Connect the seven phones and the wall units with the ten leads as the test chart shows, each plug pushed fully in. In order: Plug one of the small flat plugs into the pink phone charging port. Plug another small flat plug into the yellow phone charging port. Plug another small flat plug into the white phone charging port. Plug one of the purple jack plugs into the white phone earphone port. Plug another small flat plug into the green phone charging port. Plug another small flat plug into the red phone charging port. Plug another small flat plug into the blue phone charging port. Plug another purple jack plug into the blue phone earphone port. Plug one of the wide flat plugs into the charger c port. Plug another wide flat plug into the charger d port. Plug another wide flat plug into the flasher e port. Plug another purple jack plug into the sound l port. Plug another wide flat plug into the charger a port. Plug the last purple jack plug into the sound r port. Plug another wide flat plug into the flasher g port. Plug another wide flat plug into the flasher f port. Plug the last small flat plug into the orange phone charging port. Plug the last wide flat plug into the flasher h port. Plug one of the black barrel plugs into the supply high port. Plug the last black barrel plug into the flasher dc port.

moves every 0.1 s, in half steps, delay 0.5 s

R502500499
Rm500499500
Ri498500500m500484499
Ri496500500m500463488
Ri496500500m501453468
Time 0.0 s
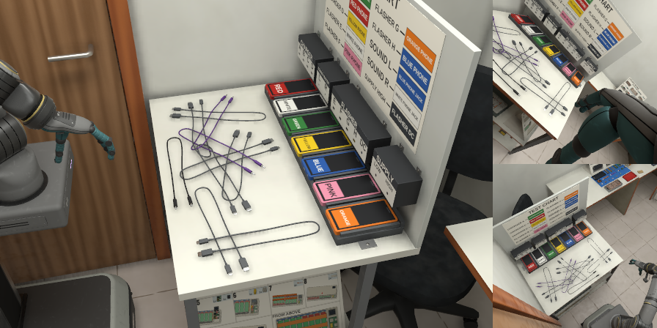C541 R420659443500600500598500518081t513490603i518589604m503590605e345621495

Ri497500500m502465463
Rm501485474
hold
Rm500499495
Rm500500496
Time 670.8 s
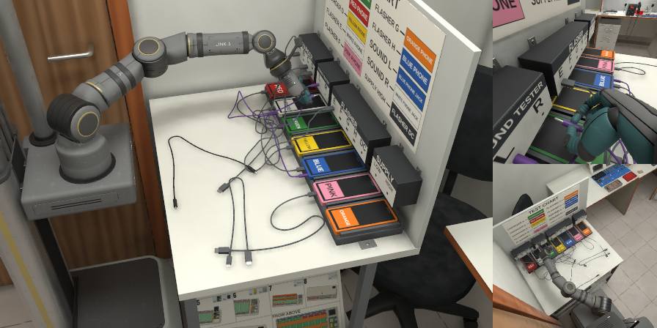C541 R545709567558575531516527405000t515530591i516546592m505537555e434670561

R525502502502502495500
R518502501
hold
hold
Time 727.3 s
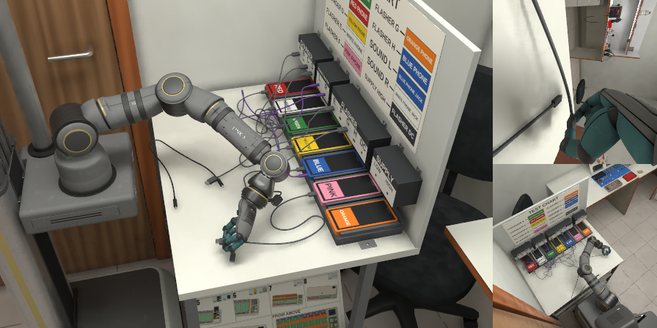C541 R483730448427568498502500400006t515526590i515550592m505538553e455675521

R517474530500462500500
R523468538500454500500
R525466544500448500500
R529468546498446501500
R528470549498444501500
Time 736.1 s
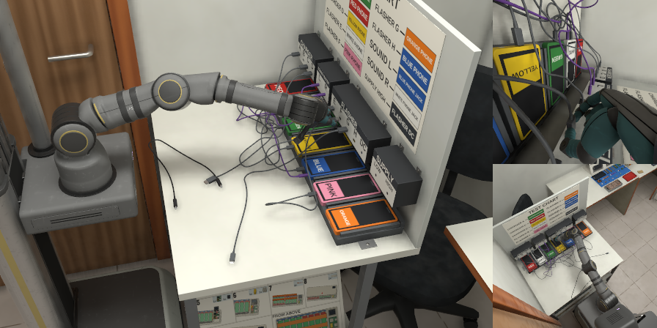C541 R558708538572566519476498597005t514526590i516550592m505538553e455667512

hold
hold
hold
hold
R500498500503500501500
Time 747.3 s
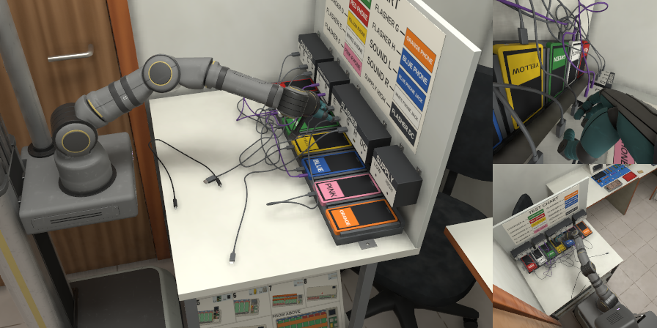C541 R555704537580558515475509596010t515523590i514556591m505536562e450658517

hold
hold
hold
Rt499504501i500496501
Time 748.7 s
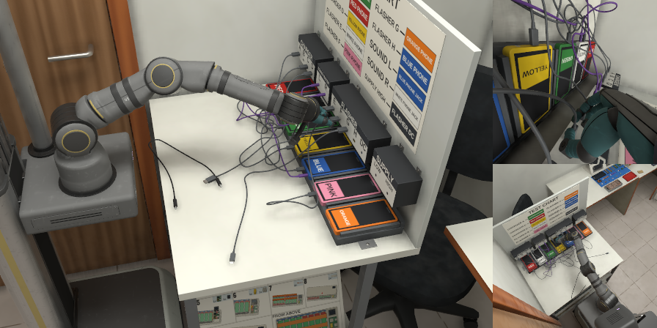C541 R556708537581557515475510596006t515525591i515549592m505536562e451659518

R509498501m500500497
R511500500t500509496i501492497
R512500502
R512500502i501493497m500500498
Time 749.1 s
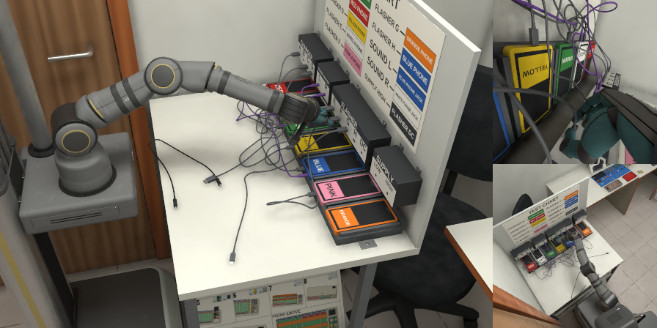C541 R556708537581557515475510596005t515525591i515550592m505536559e451659517

hold
hold
Rm500501498
hold
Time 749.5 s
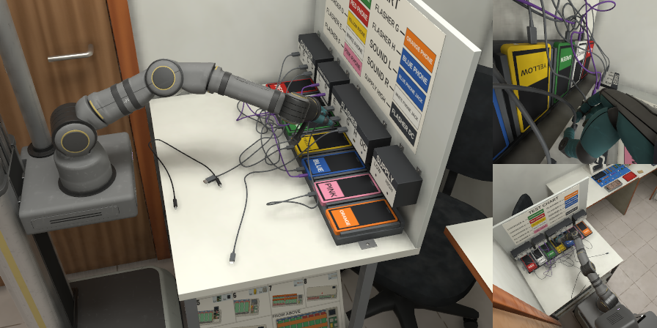C541 R557707537580558515475509596005t516525591i515549591m505536556e452660517

hold
R500502500t498508497
R497502499t499503499i500497499
R493500499t500499500i500501500
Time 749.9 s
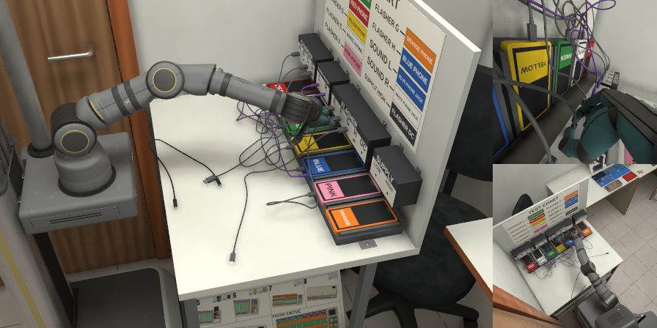C541 R557707537580558515475509596005t516525590i515549591m505536554e452661516

R493496499
R493482499t501498500i500502500
R494468496t500497500i500503500
R495468498i499505500m500499503
Rt499500500m500500505
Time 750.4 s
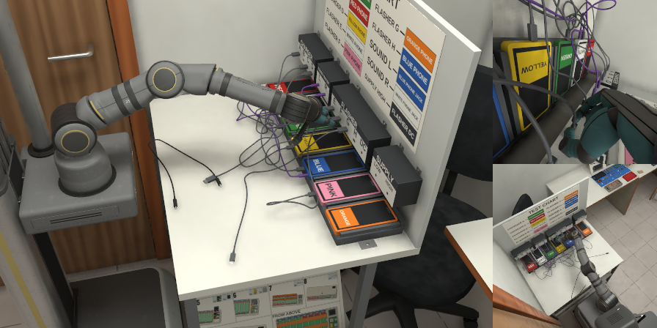C541 R557708537580558515475509596006t515525591i515550592m505537553e452661517

Rt499501500m500500505
Rt499501500m500500505
Rm500500504
Rm500500504
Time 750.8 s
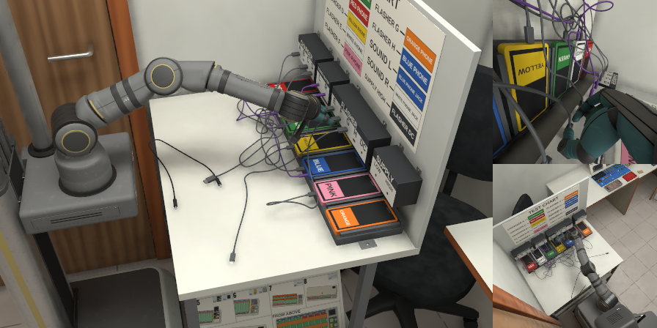C541 R556704537580558515475509596010t516523591i515552592m505537553e451658517

hold
hold
hold
hold
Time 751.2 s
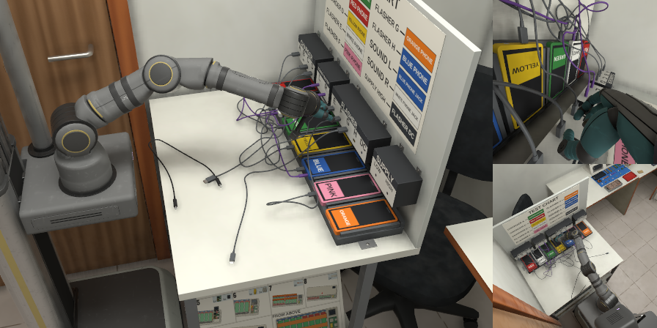C541 R556703537580558515475509596011t515523591i514556592m505537559e450658517

hold
hold
hold
hold
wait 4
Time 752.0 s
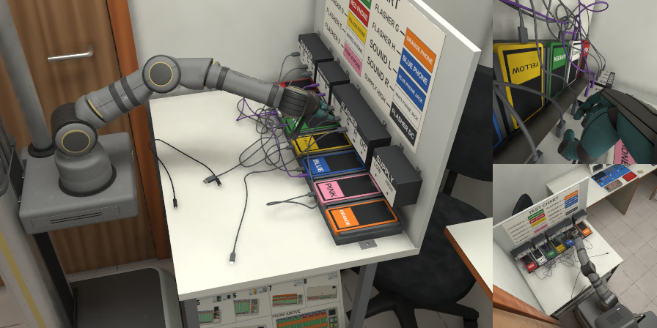C541 R556703537580558515475509596011t515523591i514556592m505537562e450658517

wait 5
R487488495
R475480493
R475480493
hold
hold
R500498500
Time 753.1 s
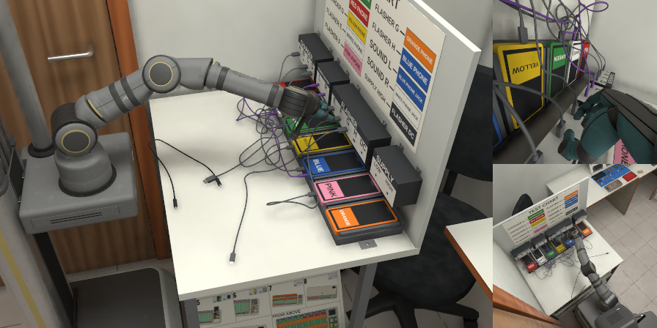C541 R556703537580558515475509596011t515523591i514556592m505537562e450658517

hold
hold
B500497500
B500489500
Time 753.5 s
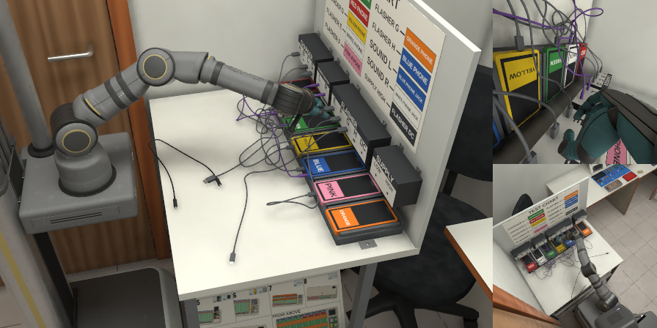C541 R552700536580557515475509596011t515523591i514556592m505537562e448653518

B500476500
B500462500
B500451500
B500443500
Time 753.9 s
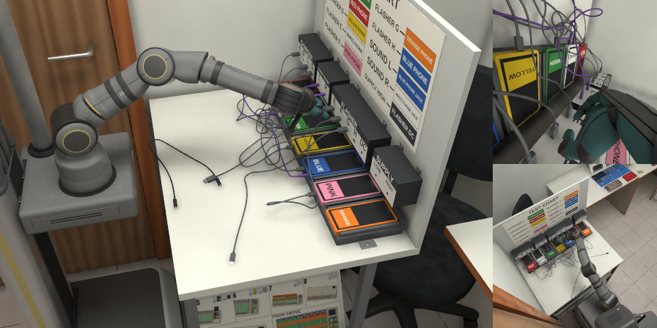C541 R552700536580558515475509596011t515523591i514556592m505537562e447653518

B500439500
B500438500
B500440499
B500445499
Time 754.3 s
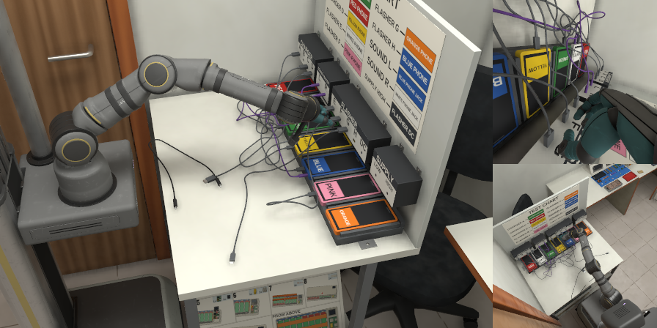C541 R555700524580558515475509596011t515523591i514556592m505537562e450653509

B500453500
B500465500
B500478500
hold
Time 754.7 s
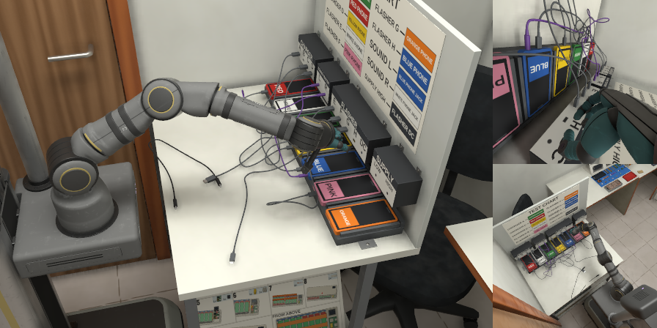C541 R561700495580558515475509596011t515523591i514556592m505537562e457653478

hold
hold
hold
hold
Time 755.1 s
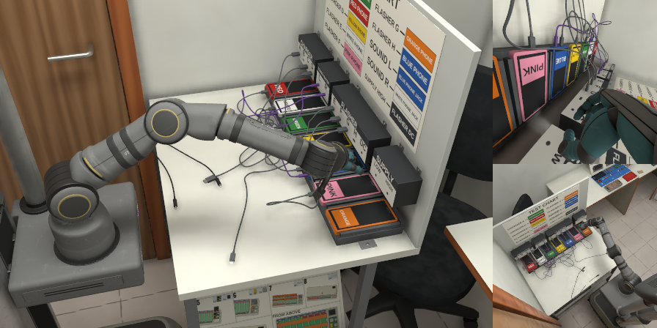C541 R565700479580558515475509596011t515523591i514556592m505537562e460653462

hold
hold
R496462502504500500500t500499500i500501500
R493430505512502502500
